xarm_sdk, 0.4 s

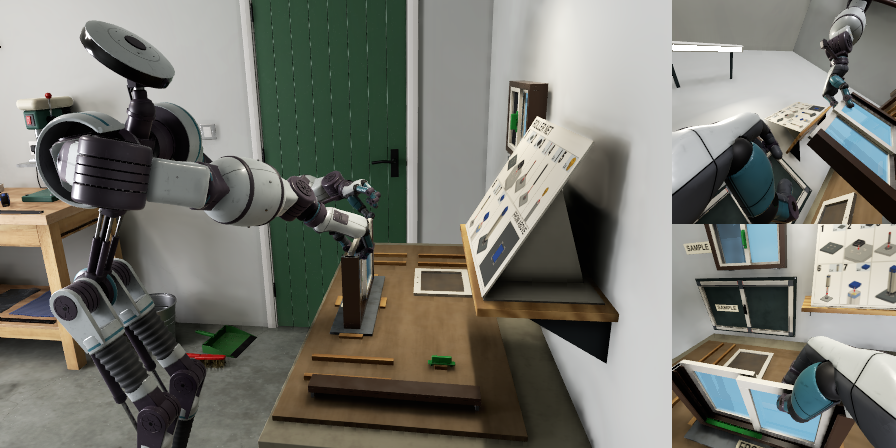R 702 -61 201, 4 54 -84, 100 -3 2, 0, tips 19 50 152, 26 67 154, 6 68 154. L 725 262 216, 67 -46 -59, -27 58 -77, 21, tips 24 -29 133, 25 -87 135, 9 -54 93. Base. Camera 897 -1321 653, -18 94 -28, 98 18 -4
right.set_servo_cartesian([701.9, -61.0, 201.1, 178.3, -32.6, 89.0])
right.set_gripper_position(0)
right.move_thumb(19.3, 50.2, 152.3)
right.move_index(26.2, 66.7, 153.9)
right.move_middle(5.6, 67.7, 153.5)
left.set_servo_cartesian([725.4, 262.4, 215.8, -127.4, 15.3, -136.0])
left.set_gripper_position(151)
left.move_thumb(24.0, -29.0, 132.9)
left.move_index(25.1, -87.0, 134.8)
left.move_middle(8.5, -54.2, 93.0)
base.move(0.0, 0.0, 0.0)

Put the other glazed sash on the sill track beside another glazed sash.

right.set_servo_cartesian([701.8, -63.9, 199.4, 178.4, -33.1, 88.9])
right.move_thumb(25.5, 81.9, 137.6)
right.move_index(29.1, 43.9, 143.1)
right.move_middle(6.9, 57.0, 148.2)
left.set_servo_cartesian([725.7, 262.8, 215.8, -127.4, 15.3, -136.0])
left.set_gripper_position(153)
left.move_thumb(24.3, -28.4, 133.2)
left.move_index(25.0, -87.0, 134.8)
left.move_middle(8.6, -54.4, 92.4)
base.move(0.0, 0.1, 0.0)
